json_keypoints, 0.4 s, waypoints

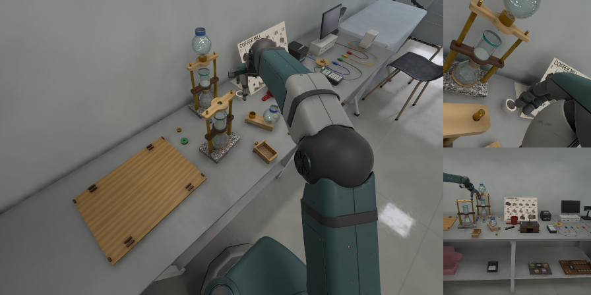R 429 630 305, 0 0 -100, 53 85 0, 84, tips 15 -3 124, 21 96 125, 4 96 125. Base. Head 50 57. Camera -17 227 788, 35 42 -84, 77 -64 0
{"arm": {"points": [429.1, 629.9, 425.0, 401.7, 585.8, 305.0, 456.5, 674.1, 305.0], "thumb": [15.2, -2.7, 124.3], "index": [21.1, 96.1, 125.4], "middle": [3.9, 96.4, 125.3]}, "base": [0.0, 0.0, 0.000], "head": [0.873, 0.996]}

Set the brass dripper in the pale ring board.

{"arm": {"points": [430.8, 629.9, 424.3, 403.3, 585.8, 304.3, 458.2, 674.0, 304.3], "thumb": [15.1, -2.7, 124.3], "index": [21.1, 96.9, 125.3], "middle": [3.9, 97.0, 125.2]}, "base": [72.8, 0.0, 0.000]}
